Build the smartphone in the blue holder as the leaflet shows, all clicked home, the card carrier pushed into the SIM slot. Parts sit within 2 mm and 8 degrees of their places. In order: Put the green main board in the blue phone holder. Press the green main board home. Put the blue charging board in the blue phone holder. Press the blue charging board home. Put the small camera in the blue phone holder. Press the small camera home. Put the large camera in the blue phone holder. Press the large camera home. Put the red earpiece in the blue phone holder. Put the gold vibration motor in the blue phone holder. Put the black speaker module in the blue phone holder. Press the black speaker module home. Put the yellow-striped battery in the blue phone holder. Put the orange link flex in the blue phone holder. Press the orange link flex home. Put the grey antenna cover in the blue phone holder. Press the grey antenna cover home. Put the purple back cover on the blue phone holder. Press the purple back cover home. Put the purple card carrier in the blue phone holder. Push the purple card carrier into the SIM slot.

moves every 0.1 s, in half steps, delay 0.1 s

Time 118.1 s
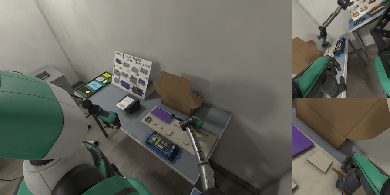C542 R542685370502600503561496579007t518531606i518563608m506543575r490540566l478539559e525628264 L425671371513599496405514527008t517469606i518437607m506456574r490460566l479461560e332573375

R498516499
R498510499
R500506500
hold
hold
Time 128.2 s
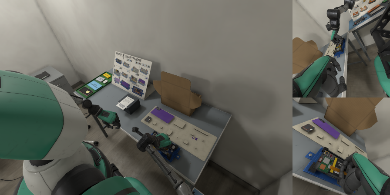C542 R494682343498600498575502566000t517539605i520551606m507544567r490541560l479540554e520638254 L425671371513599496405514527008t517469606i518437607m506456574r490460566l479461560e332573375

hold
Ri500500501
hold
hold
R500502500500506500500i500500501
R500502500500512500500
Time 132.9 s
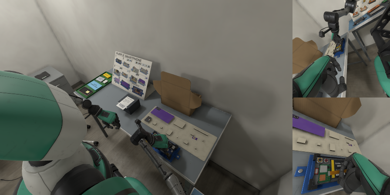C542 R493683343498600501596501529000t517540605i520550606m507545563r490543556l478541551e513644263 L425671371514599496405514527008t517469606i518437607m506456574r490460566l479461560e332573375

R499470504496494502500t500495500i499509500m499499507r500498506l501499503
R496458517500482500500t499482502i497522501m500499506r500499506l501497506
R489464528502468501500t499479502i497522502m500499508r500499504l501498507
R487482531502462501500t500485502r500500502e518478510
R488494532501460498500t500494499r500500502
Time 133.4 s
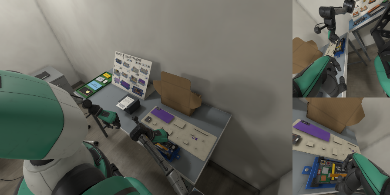C542 R491676347497600499589503545019t516523607i517571608m507543572r490541563l479539558e514642265 L425671371513599496405514527008t517469606i518437607m506456574r490460566l479461560e332573375

R490498533501462498500r500500502
R490498533502462501500r500500502
R488498532502462501500
R488500532503462500500t500501501i500499500r500499501
R488500532502462501500m500500501
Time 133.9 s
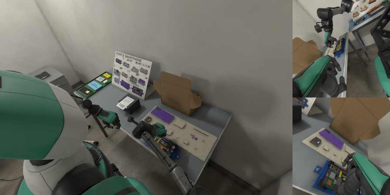C542 R488675357499600499565502576023t516521606i517573608m507543574r490541565l479539559e518637267 L425671371513599496405514527008t517469606i518437607m506456574r490460566l479461560e332573375

R490498533502460501500t500501500
R490498533503460500500e512482508
R491500532503462500500e512482508
R489500531502462501500
R488500532502462501500
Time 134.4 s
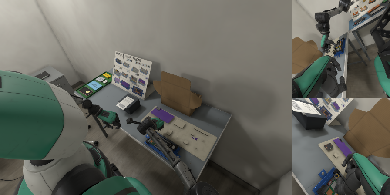C542 R485675365499600499537501593022t516522606i517573608m507543575r490540566l479539559e520634269 L425671371513599496405514527008t517469606i518437607m506456574r490460566l479461560e332573375

R488500532502462501500
R490498533502462501500
R490498533503462500500
R488500532503462500500
R488500532502462501500
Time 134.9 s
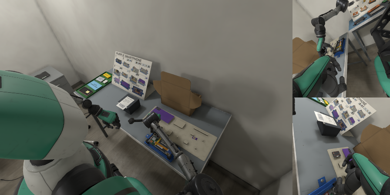C542 R482675374499600499502501600022t516522606i517573608m507543575r490540566l479539559e521631274 L425671371513599496405514527008t517469606i518437607m506456574r490460566l479461560e332573375

R490498533502462501500
R488500532502462501500
R488500532503462500500
R489500531503462500500
R490498533502462501500
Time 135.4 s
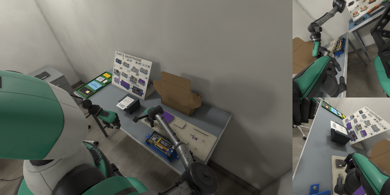C542 R479675383499600500466500594022t516522606i517573608m507543575r490540566l479539559e519627282 L425671371513599496405514527008t517469606i518437607m506456574r490460566l479461560e332573375

R488500532502462501500
R488500532503462500500
R488500532503462500500
R489502531500462500500
R492518527500466500500
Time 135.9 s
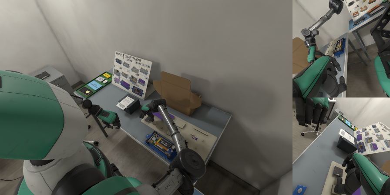C542 R476675392499600501436499576022t516522606i517573608m507543575r490540566l479539559e513625292 L425671371513599496405514527008t517469606i518437607m506456574r490460566l479461560e332573375

R493532523501474498500
R495536512503486500500
R499528502
R501518498
hold
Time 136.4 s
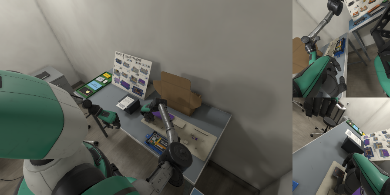C542 R475683396499600501424498565022t516522606i517573608m507543575r490540566l479539559e505626300 L425671371513599496405514527008t517469606i518437607m506456574r490460566l479461560e332573375

hold
hold
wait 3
R500506500
R500514500
R500514500
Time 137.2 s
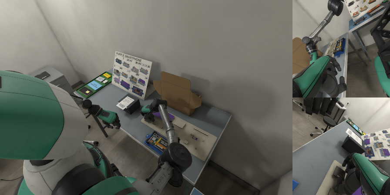C542 R475684396499600501424498565022t516522606i517573608m507543575r490540566l479539559e504626300 L425671371513599496405514527008t517469606i518437607m506456574r490460566l479461560e332573375

R500510500
hold
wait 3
Rt500502500i500497500
Rt501508500i501495500
R500500500t501509500i501495500
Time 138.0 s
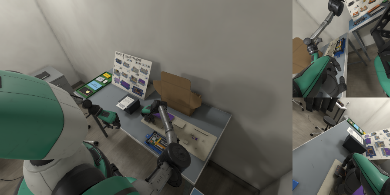C542 R475686396499600501424498565020t516523606i517571608m507543575r490540566l479539559e503627300 L425671371513599496405514527008t517469606i518437607m506456574r490460566l479461560e332573375

Rt501502500i501495500
Rt500496500i500499500
Rt499498499i500497498m500500498r500501499l500500499
Rt500501499m500500497r500500497l500500497
Rt500503499i500496499m500500497r500500497
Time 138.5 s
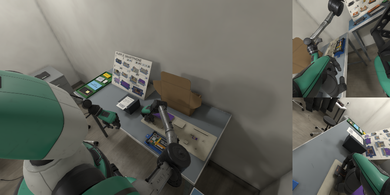C542 R475686396499600501424498565016t517524606i517567608m507543574r490540565l479539559e503627300 L425671371513599496405514527008t517469606i518437607m506456574r490460566l479461560e332573375

Rm500500497r500500497l501500497
Rm500500497r500500497l501501498
Ri501496499m500500497l501501498
R500498500m500500497r500501498l500501498
R500486500m500500497r500501498
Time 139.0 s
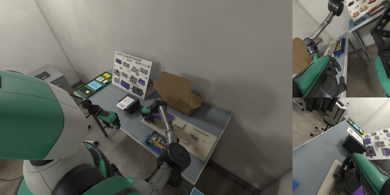C542 R475686396499600501424498565015t517526606i517567608m507544568r490540560l479540555e503627300 L425671371513599496405514527008t517469606i518437607m506456574r490460566l479461560e332573375

R500470497e517482499
R501452493e524478494
R503442484m500501499r500501499l500501499
R508452457
R515468431
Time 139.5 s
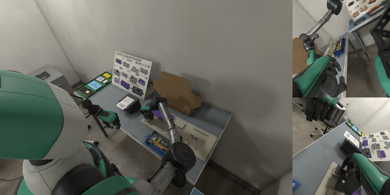C542 R475677395499600501424498565015t517526606i518567608m507544566r490541559l479541553e508623298 L425671371514599496405514527008t517469606i518437607m506456574r490460566l479461560e332573375

R518484412
R519496402
R519502399e549504410
R519500402
R516502408
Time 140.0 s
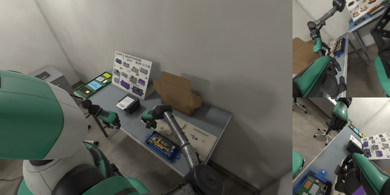C542 R479672372499600502424498565015t517526606i518567608m507544565r490542558l478541553e523625277 L425671371514599496405514527008t517469606i518437607m506456574r490460566l479461560e332573375

R514506417
R510520443
R506534468
R503536487
R503528497
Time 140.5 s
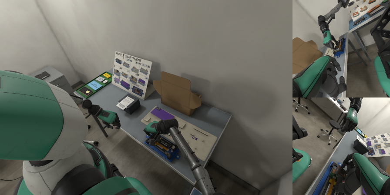C542 R482676354499600502424498565015t517526606i518567608m507544565r490542558l478541553e527626260 L425671371513599496405514527008t517469606i518437607m506456574r490460566l479461560e332573375

hold
R498504499
hold
R500500500
hold
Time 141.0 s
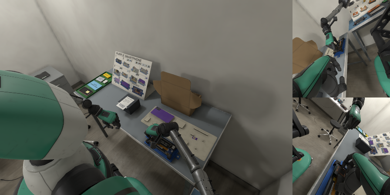C542 R483680353499600501424498565015t517526606i518567608m507544565r490542558l478541553e527627259 L425671371513599496405514527008t517469606i518437607m506456574r490460566l479461560e332573375

R500500500
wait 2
R500502500503498497500
R500506500505496494500
R500506500508494494500
R502504501507496495500
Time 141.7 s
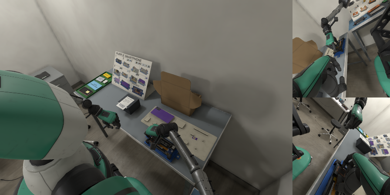C542 R483681353502600504423499564015t517526606i518567608m507544565r490542558l478541553e527627259 L425671371513599496405514527008t517469606i518437607m506456574r490460566l479461560e332573375

R500502500
hold
hold
R500500500500496500500
R500498500500494500500i500495498
R500498500500496500500
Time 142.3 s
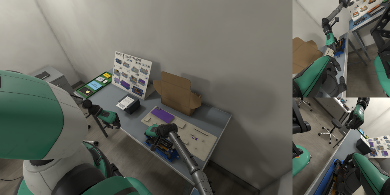C542 R483682353503600506421499561015t517526606i518567608m507544565r490542558l478541553e527628259 L425671371513599496405514527008t517469606i518437607m506456574r490460566l479461560e332573375

hold
hold
Rt499501500i500498499
Rt499500500i500499500
Rt500499500i500501500
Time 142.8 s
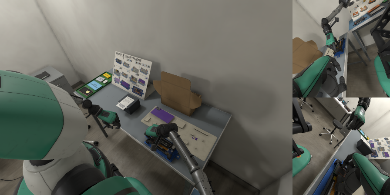C542 R483681353503600506420499560015t517526607i517567608m507544565r490542558l478541553e527628259 L425671371513599496405514527008t517469606i518437607m506456574r490460566l479461560e332573375

Rt500498500i500502500
Rt500497500i500503500
Rt500496500i500504500
Rt500498500m500499503r500500502l500500502
Rm500499505l500500503
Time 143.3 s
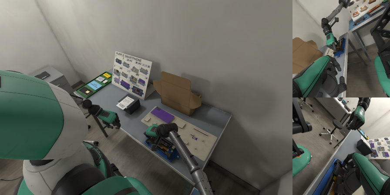C542 R483681353503600506420499560021t517522607i517571608m507544566r490542559l478541553e527628259 L425671371513599496405514527008t517469606i518437607m506456574r490460566l479461560e332573375

Rm500500506l500498505
Rm500500505r500500502l500498503
Rm500500504l500500502
Rr500500502l501500502
Rr500500502
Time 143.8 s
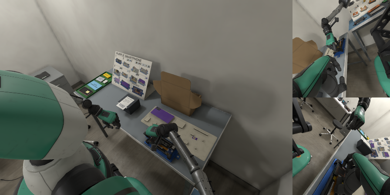C542 R483681353503600506420499560021t517522607i517572608m507543574r490542562l478540558e527628259 L425671371513599496405514527008t517469606i518437607m506456574r490460566l479461560e332573375

hold
R498496499r500500502l500499501
R498492499
R500490500
R500492500r500499501
hold
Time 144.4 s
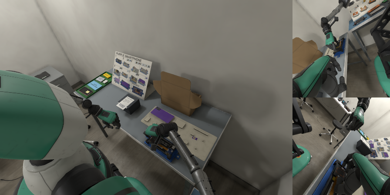C542 R483680353503600506420499560021t517522607i517572608m507543574r490541565l478539560e527627259 L425671371513599496405514527008t517469606i518437607m506456574r490460566l479461560e332573375

hold
Rr500499501
hold
Rt500506500i500495500
R502500501499502502500t500510500
R503502500497504503500t500504500i500495500
R503502500496504505500t500501500i500495500
R502502501497504503500i500495500
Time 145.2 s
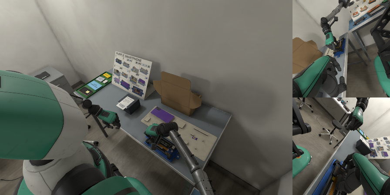C542 R483680353502600505421498562011t517529607i517567608m507543574r490540566l479539560e527627259 L425671371513599496405514527008t517469606i518437607m506456574r490460566l479461560e332573375

R502502501497504503500t500501500
R502502501497504503500t500503500i500498500
R502502501497504503500t500501499i500498499
R502504501497504503500t501505497i501494497m500500498r500501498l500501498
R500506500t500501499i500499499m499500500r499500500l501500500
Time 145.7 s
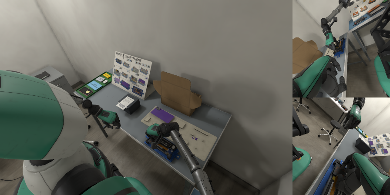C542 R483681354499600502424498565008t517530607i518562608m507543574r490540566l479539560e527628259 L425671371513599496405514527008t517469606i518437607m506456574r490460566l479461560e332573375

R500506500t501504499i501497499m500500499r500500499l500500499
Rt500500501i499503501m500500501r500500501l500500501
R501504498i499503501m500500501
Rt500499502i499504502
Rt500498502
hold
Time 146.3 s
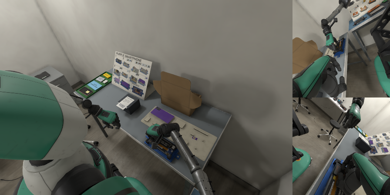C542 R483681354498600502424497565004t518534606i518561607m506543574r490540566l478539560e526628259 L425671371513599496405514527008t517469606i518437607m506456574r490460566l479461560e332573375

R500504500i499503502
hold
Rt499497502
R501504498498504499500i499503502
R500504500498508499500
R500504500500512500500t500497502i499503502
R501504498500512500500
R500506497500510500500e504496493
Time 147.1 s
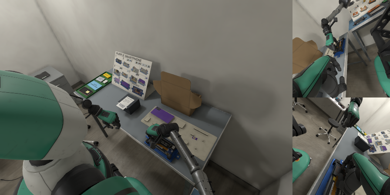C542 R483681354498600502428498569005t517532607i518562608m506543574r490540566l478539560e526628259 L425671371513599496405514527008t517469606i518437607m506456574r490460566l479461560e332573375

hold
hold
hold
R500506497500502500500
R500506497500504500500
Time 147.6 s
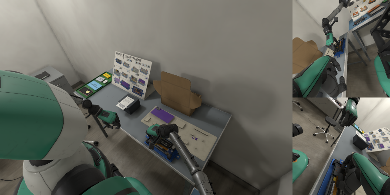C542 R483681354498600502431497572006t517532607i518562608m506543574r490540566l478539560e527627258 L425671371513599496405514527008t517469606i518437607m506456574r490460566l479461560e332573375

hold
Rt501498501
hold
hold
R500510497
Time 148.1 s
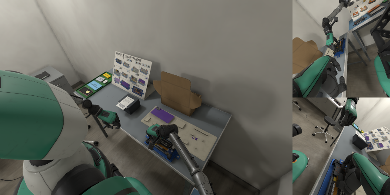C542 R483681354498600502432497574006t517532607i518562608m506543574r490540566l478539560e527627257 L425671371513599496405514527008t517469606i518437607m506456574r490460566l479461560e332573375

R500512497
R500516497t501498501
R500522497497500500500
R501524496
R501522496
R501522496t500501501i500499501
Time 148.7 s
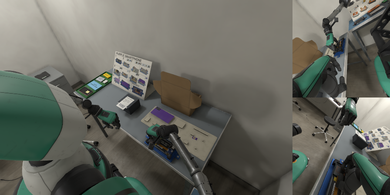C542 R483682354498600502432497574006t517532605i518562607m506543574r490540566l478539560e527628257 L425671371514599496405514527008t517469606i518437607m506456574r490460566l479461560e332573375

Rt501505499i501496499m500500498r500500498l501500498
Rt501508497i501492497m500500497r500500497
Rt501508497m500500497r500500497l501500497
R501516496498500499500t501505499m500500497r500500497
R501496496t500501501i500498501m500500497r500500497l501500497
R503472497498502499500t500498503i500500503m500500497r500500497
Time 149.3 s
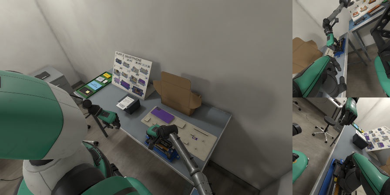C542 R483683354498600502433497574000t518540602i519556603m506543570r490540562l479539556e527628258 L425671371514599496405514527008t517469606i518437607m506456574r490460566l479461560e332573375

R505452512500512500500t499492504i498507504m500500502r500500502l500500502
R509450526500524500500i499506503
R508468528500524500500r500500503l500499503
R504488517m500500502r500500502l500500502
R502500504500504500500m500500502r500500502
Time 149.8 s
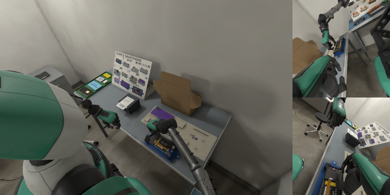C542 R485673358499600502444498583005t517532606i518561608m506543571r491540564l479539558e528626260 L425671371513599496405514527008t517469606i518437607m506456574r490460566l479461560e332573375

Rm500500502l500500501
R501500498m500500502l500500501
hold
R500500500t500499503i499503504m500500503
Rt501490511i498513513m499500514
Rt500474517i500528517m498516536
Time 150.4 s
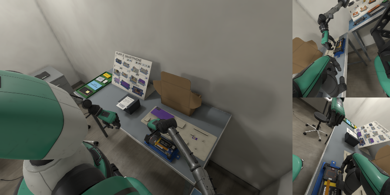C542 R485674358499600502444498583010t518529611i517567614m506542579r490540566l479539560e528626259 L425671371513599496405514527008t517469606i518437607m506456574r490460566l479461560e332573375

Rt501466514i505534511m497547546
Rt498470506i506525503m500555533
Rt497481500i506514499m502545513
Rt497491498i503507499m502523501
Rt499496499
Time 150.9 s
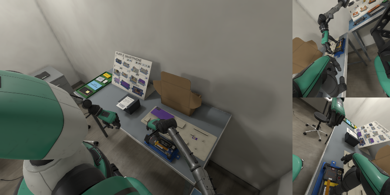C542 R485674358499600502444498583096t516491624i523604625m506601626r490540566l479539560e528626259 L425671371513599496405514527008t517469606i518437607m506456574r490460566l479461560e332573375

hold
Rt500504501i500499500m500499500
R504500511500510500500t500510501i500495501m500494500
R508502528500524500500t500508501i500495501
R511506539500534500500t500505500m500495500
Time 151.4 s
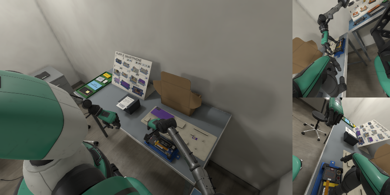C542 R486674360499600502449498586090t515495624i523599626m506602625r490540566l479539560e528626260 L425671371513599496405514527008t517469606i518437607m506456574r490460566l479461560e332573375

R513506543500538500500m500495500
R513506543500538500500i500504498
R512506545500538500500
R513506543501538498500
R513506543500538497500t500503500i501507498m500498500
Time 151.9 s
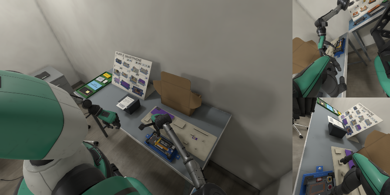C542 R489676372499600502481498598083t515498624i523595627m506596625r490540566l479539560e524629267 L425671371513599496405514527008t517469606i518437607m506456574r490460566l479461560e332573375

R514506544500538497500t499500500i501508498m501500500
R514506544501538498500t500499500i501503498
R513506543501538498500
R512506545500538500500i500498499
R512506545500538500500e473502546
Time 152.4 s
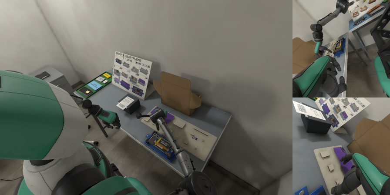C542 R493677383500600502517498599085t515498624i524599625m507596625r490540566l479539560e518633277 L425671371513599496405514527008t517469606i518437607m506456574r490460566l479461560e332573375

R513506543500538497500i500497500
R513504543500538497500
R513504543501538498500
R513506543501538498500
R514506544500538497500
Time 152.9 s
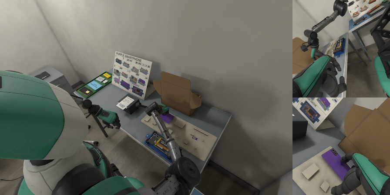C542 R497679395500600502550498586083t515498624i524596625m507596625r490540566l479539560e509633289 L425671371513599496405514527008t517469606i518437607m506456574r490460566l479461560e332573375

R511504539498534499500
R508504531500528500500e470478540
R507502519501516498500e488476526
R503500508501506498500e499482513
Re503490505
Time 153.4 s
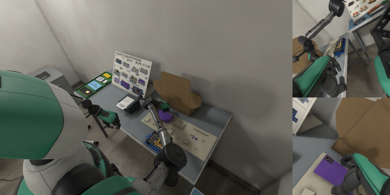C542 R500680404501600501570498572083t515498624i524596625m507596625r490540566l479539560e500629301 L425671371513599496405514527008t517469606i518437607m506456574r490460566l479461560e332573375

hold
Re506490502
R500498500
hold
hold
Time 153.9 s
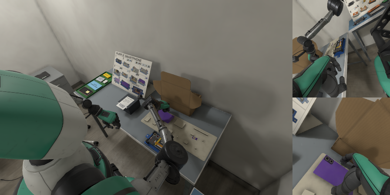C542 R500680404501600501570498572083t515498624i524596625m507596625r490540566l479539560e501626302 L425671371513599496405514527008t517469606i518437607m506456574r490460566l479461560e332573375

R500508500e505492504
R500516500500502500500e503490505
R500516500e502494504
R500512500e500496503
Re502496501
hold
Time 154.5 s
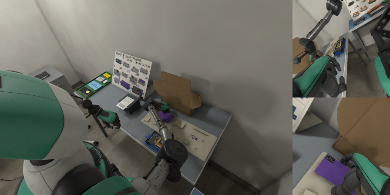C542 R500683404501600502570498571084t515497624i524596625m507596625r490540566l479539560e502625303 L425671371513599496405514527008t517469606i518437607m506456574r490460566l479461560e332573375

hold
R500502500t500504500i500497500m500497500
Rt500506500i500494500m500495500
Rm500495500
Rt500507500i500494500m500499500
Rt500508500
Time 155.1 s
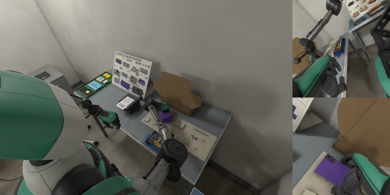C542 R499683404501600501570498571079t515499624i524591625m507594625r490540566l479539560e502624303 L425671371513599496405514527008t517469606i518437607m506456574r490460566l479461560e332573375

hold
Rt500506501i500498500m499498500l500500499
Rt500507501i500497500m499496500r500500498l500500498
Rr500500497l501500497
Rt500508500i499496500m500495500
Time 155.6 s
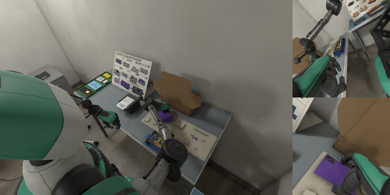C542 R499683404501600501570499571074t515502624i524588625m506594625r490540565l479539559e502624303 L425671371513599496405514527008t517469606i518437607m506456574r490460566l479461560e332573375

Rr500500497l501500497
hold
hold
R501484498r499501498l500501499e510488501
R500466497e517482499
R498452485e528484490
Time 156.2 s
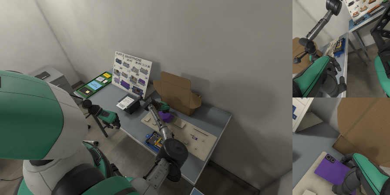C542 R500682404501600501570498571071t515504624i523588625m506591625r490540561l479539555e503623303 L425671371513599496405514527008t517469606i518437607m506456574r490460566l479461560e332573375

R496448465500498500500
R494464434
R492484408500498500500
R491498394499496502500
R489500390e550508421
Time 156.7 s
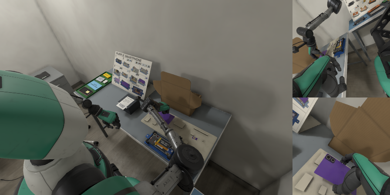C542 R498672388502600502569497572070t515504624i523588625m506590625r490541560l479540554e517624288 L425671371513599496405514527008t517469606i518437607m506456574r490460566l479461560e332573375

R488502389497498500500
R488500392497496500500
R490500396
R490502401499498502500
R491504416499498502500e521496436
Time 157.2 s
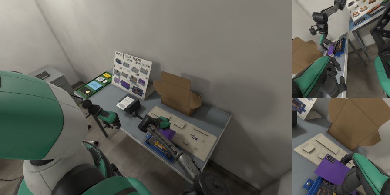C542 R495673359501600502567497574070t515504624i523588625m506590625r490541560l479540554e526625267 L425671371514599496405514527008t517469606i518437607m506456574r490460566l479461560e332573375

R493508435
R497514463497498500500
R499520486
R498516496
hold
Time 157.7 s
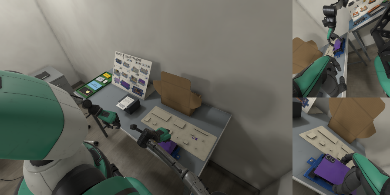C542 R494676347501600501566498575070t515504624i523588625m506590625r490541560l479540554e528625259 L425671371513599496405514527008t517469606i518437607m506456574r490460566l479461560e332573375

hold
hold
hold
R502500501
hold
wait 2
